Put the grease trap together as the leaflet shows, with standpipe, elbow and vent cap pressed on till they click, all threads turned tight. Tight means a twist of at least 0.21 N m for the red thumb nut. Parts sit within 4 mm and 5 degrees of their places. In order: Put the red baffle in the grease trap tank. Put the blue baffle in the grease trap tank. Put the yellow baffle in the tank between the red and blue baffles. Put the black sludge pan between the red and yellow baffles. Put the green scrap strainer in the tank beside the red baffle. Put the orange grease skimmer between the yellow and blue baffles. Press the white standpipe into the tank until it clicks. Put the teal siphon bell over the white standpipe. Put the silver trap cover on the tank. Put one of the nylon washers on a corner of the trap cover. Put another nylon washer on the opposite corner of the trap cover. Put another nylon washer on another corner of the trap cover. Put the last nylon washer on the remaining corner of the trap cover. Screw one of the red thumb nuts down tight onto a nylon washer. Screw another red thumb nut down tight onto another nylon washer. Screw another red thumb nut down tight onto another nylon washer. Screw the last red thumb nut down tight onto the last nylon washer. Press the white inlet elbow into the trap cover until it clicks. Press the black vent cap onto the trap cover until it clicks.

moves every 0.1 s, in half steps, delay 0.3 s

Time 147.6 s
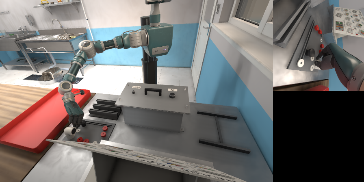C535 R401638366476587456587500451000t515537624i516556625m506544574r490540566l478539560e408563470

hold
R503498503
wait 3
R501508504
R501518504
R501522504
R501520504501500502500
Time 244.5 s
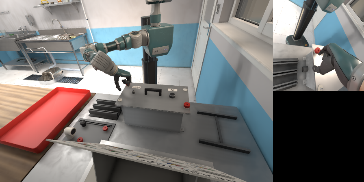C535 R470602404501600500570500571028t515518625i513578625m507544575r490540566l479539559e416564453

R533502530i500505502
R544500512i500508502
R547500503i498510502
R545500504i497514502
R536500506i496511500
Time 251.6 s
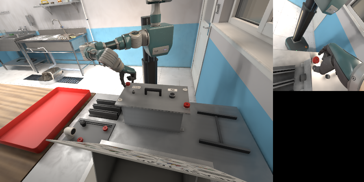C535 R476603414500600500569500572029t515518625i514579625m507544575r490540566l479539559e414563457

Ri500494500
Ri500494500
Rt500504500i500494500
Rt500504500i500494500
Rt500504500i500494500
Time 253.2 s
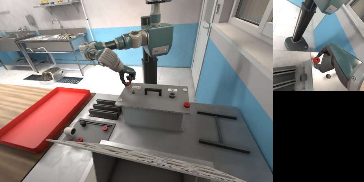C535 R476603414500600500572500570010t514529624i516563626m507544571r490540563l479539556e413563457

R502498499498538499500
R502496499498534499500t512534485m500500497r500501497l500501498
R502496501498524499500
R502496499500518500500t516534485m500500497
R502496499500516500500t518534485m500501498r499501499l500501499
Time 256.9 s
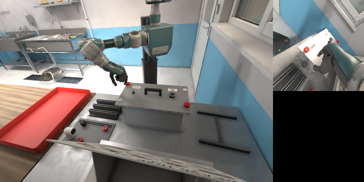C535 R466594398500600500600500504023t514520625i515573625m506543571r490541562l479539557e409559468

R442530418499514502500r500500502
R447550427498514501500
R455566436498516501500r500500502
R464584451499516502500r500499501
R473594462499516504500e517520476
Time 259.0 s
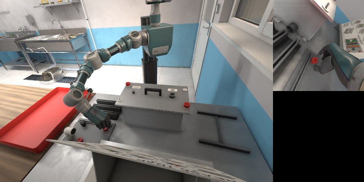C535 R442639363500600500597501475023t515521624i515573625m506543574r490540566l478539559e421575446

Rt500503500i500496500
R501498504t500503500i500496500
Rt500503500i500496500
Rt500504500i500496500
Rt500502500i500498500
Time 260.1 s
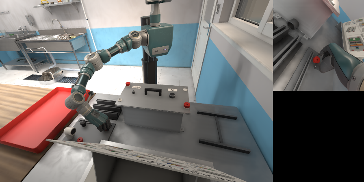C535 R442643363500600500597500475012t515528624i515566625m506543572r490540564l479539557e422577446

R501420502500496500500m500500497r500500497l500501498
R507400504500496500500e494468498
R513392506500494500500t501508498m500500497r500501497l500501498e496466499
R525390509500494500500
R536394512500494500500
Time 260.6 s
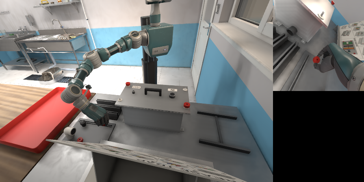C535 R442630363500600500597500477011t515528624i515566625m506543567r490540560l479540554e421573447

R552400516500494500500m500501498r500501498l500501498
R563408519501494498500
R579422524501494498500
R591434525501494498500m500501499r499502499
R598450527502494501500
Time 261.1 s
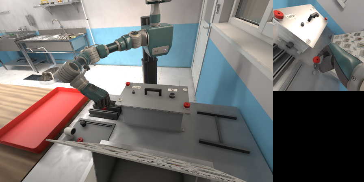C535 R451603366500600499598500482012t515528624i515566625m506544564r490541557l478541552e419566447

R604460529500494500500e511494484
R608472530e511492484
R608478530501496498500
R608482530501494498500
R610482530501494498500
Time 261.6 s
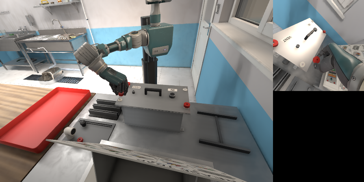C535 R475589372499600500599501487012t515528624i515566625m506545563r490543556l478542551e421564445

R610482530501496498500
R610482530500496500500
R608482530500496500500e540494459
R610482530501494498500
R607484532501494498500
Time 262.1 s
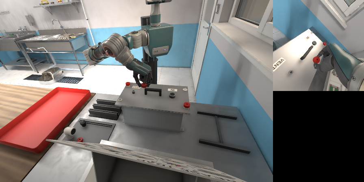C535 R503585379500600500600500491012t515528624i515566625m506545563r490543556l478542551e427564437

R609486532
R610492530500496500500
R610502530500494500500e561496461
R606520529500492500500
R596534528
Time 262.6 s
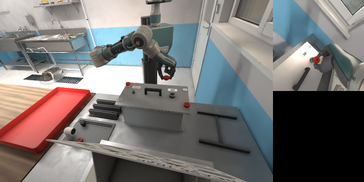C535 R531581387500600500600500495012t515528624i515566625m506545563r490543556l478542551e440563425

R573554522501494498500t500508498i501491497
R546564515t500509498i501490497
R521556508
R507538504498498499500t500507498i501493498
R501520502t500505499i501495499m500499501r500500501l500500501
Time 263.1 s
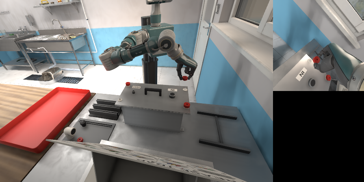C535 R554589393500600501600500501012t515528624i515565625m506545563r490543556l478542551e456564417

Rm500499502r500499502
Rl501499502
Rm500500502
R501500502
R504508501499500502500
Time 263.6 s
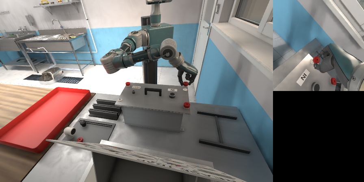C535 R555597393500600500600500502012t515528624i515566625m506544564r490542557l478542552e457569417

R506518500501500504500
R506522500501500504500
R504518501
R501514502
R501514502
R501510502
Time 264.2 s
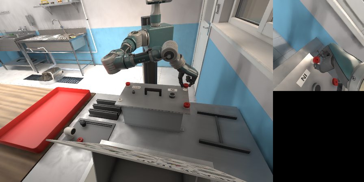C535 R556600393498600500600502502013t515528624i515566625m506544565r490542558l478541553e458570416

hold
Rt501508499i501494499
Rt501509498i501492498m500500499
Rt501507499i501494499l500500499
R501500502t500502499i500498499l500500499
R499500502t500499500i500501500m500500501l500500501
R491500504499500498500t500498500i500502500m500500501l500500501
R479500502t500498500i500502500e474498512
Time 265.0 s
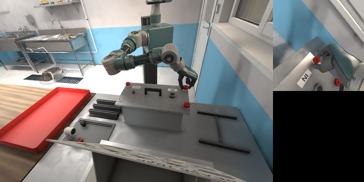C535 R556602393498600500600502502012t515528624i515565625m506544565r490542558l478541552e458571417

R474500491499500498500t500497500i500502500e474498512
R473502478t500494500i500502500m500500501r500500501l501500501e483498508
R468502479t500493500i500500499m500499505r500498503l501499503
R462500494i501499499m500500506r500498504
R465498515m500500506r500498504l501499503
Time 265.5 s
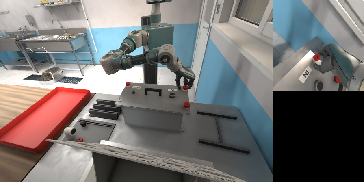C535 R553603391500600500600500502020t515525624i515576626m506544565r490542558l478541553e455571418

R476498533500500500500m500500504r500499503l501499503
R499500541i501498500
R517500544m500500502r500500502l500500502
R535502530i501503501r500500502
R544502512i500507501l500500501
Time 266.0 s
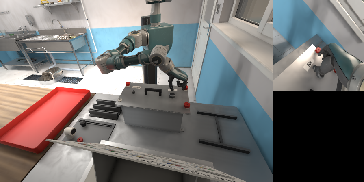C535 R544603392500600500600500501025t515519624i514574625m506544573r490540563l479539557e448571422

R542502489i500510501r500501501
R532502467i498514502
R510500455i498514502
R487502457i498508500
R470498479i498500500
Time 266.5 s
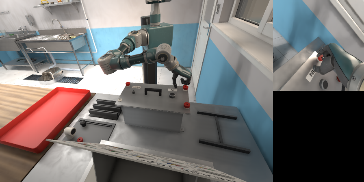C535 R552603397500600500600500503023t515519624i518570625m506544574r490540565l479539559e452572419

R465496499i499496499
R470498519i499494500
R479500532i501493500
R497500543i502494500e481494509
R516498546i502496500
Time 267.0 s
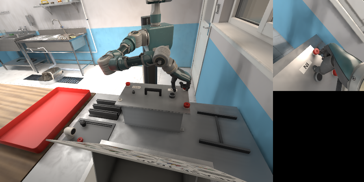C535 R547603389500600500600500501029t515518624i513581625m506544574r490540566l479539559e451572420

R535500532i502501500
R544502512
R542502489i500508501
R531502469i498512502
R510500455i498514502
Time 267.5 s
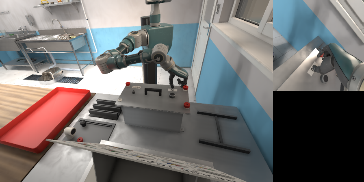C535 R548603397500600500600500501022t515518624i517566624m507544574r490540566l479539559e448571421

R489502451i496509500
R470500473
R463496498i499498500
R469496521i500496500
R480500534i501495500
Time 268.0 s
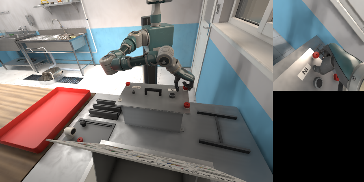C535 R551604389500600500600500502028t515519624i515580626m506544574r490540566l479539559e454572418

R499500541i502493500
R516500546i502496500
R537502533
R544504512i501505500
R541504486i500509501e536496481
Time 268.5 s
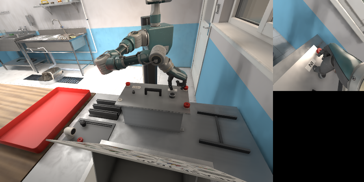C535 R544603394500600500600500501024t515518624i515571625m507544574r490540566l479539559e447572422

R531502469i498514502
R510500455i498516502
R489502449i496513501
R471502471i497503500
R463498498i498498500
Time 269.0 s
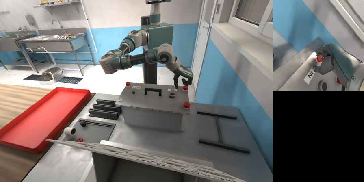C535 R553603395500600500600500503026t515519624i518575626m506544574r490540566l479539559e453572419

R469496521i500494500
R480498534
R499500541i502493500
R516500546i502496499
R537502533i502501500
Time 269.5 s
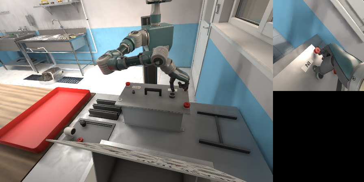C535 R545603390500600499600500501029t515518624i513580626m506544574r490540566l479539559e449572421

R546502513i501505500
R543502487i500509501
R535502470i498513502
R531500471i498514502e527496487
R526502482i498508501e524492488
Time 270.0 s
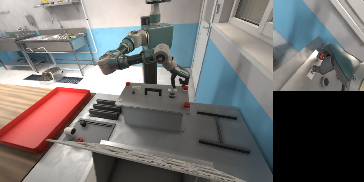C535 R550603397500600500600500502022t515519624i517566624m506544574r490540566l479539559e450572420

R516500500i499500500
Ri499497500
Ri499496499
hold
hold
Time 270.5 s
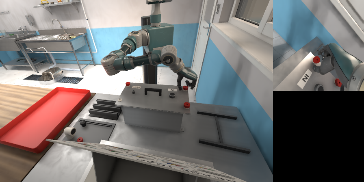C535 R556604393500600500600500502029t515519624i516580626m506544574r490540566l479539559e457571417

Ri500499500
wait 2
R493498502
R484498500
R477498487
R474500474
R468500479
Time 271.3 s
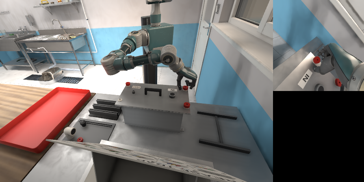C535 R556603393500600500600500502026t515518624i515575625m506544574r490540566l479539559e456571417

R460500493
R464498517
R476498535
R498500545
R518500547
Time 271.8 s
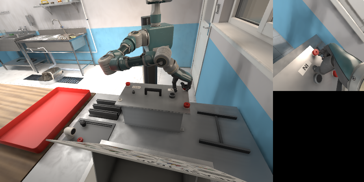C535 R548603389500600500600500502027t515518624i515576625m506544574r490540566l479539559e451572420

R539500533i501502501
R549502511i501506501
R545502486i500508501
R532500467i499511501e531496484
R508500455i498510501e515492492
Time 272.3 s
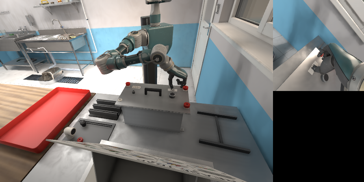C535 R546603397500600500600500501024t515518624i515570624m507544574r490540566l479539559e448572421

R484500458i498504500
R468498479i499499500
R461496498i499497500
R466498520i500496500
R478500533
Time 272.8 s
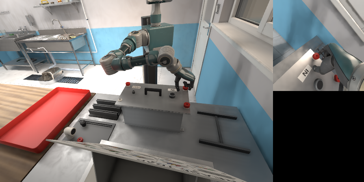C535 R552604390500600500600500502028t515519624i515579626m506544574r490540566l479539559e454571418

R498500543i501496500
R518500547i502498500
R537502533
R548502513i501505500
R545502487i500508500
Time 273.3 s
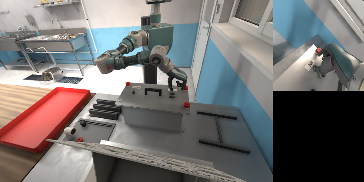C535 R544603393500600500600500501025t515518624i514573625m507544574r490540566l479539559e447571422

R534502466i498511501
R511500453i498511501
R485500456i498505500
R467498478i499500500
R459498497i499497500e467494516
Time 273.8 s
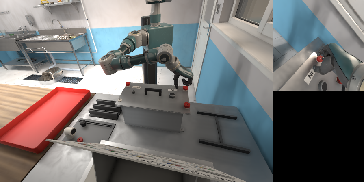C535 R553603395500600500600500502026t515519624i517575625m506544574r490540566l479539559e454572418

R464498519i500496500
R476498535
R498500545
R518502547
R540502534
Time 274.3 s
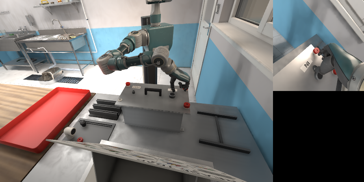C535 R546603390500600500600500501027t515518624i514577625m506544574r490540566l479539559e449571421

R550502514i500505501
R545500486i500508501
R532500465i499509501
R509498453i498511501
R488498447i497512501
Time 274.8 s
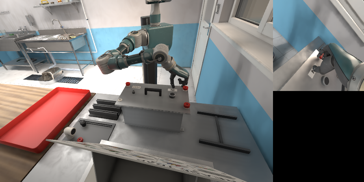C535 R549603398500600500600500502024t515518624i516570625m506544574r490540566l479539559e450572420

R468502466i497504500
R460498495i499498500
R463496523i500496500
R475496539i500495500e464494519
R497500547i501496500
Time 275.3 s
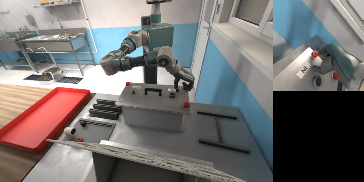C535 R550604388500600500600500502029t515519624i515580626m506544574r490540566l479539559e454572419

R519502551i502496500
R540502534
R549502511i501504500
R548500484i500507500
R538500467i499509500
